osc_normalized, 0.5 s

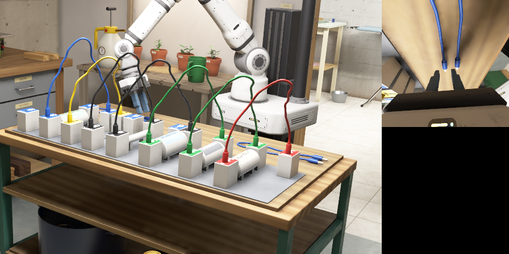R 527 -126 921, -7 41 -91, -99 -15 0, 28. Base. Camera 1876 1263 1424, -73 -63 -28, -66 75 6

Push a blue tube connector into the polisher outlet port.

[-0.001, 0.005, -0.154, 0.003, -0.006, 0.000, 0.48, 0.000, 0.000, 0.000]
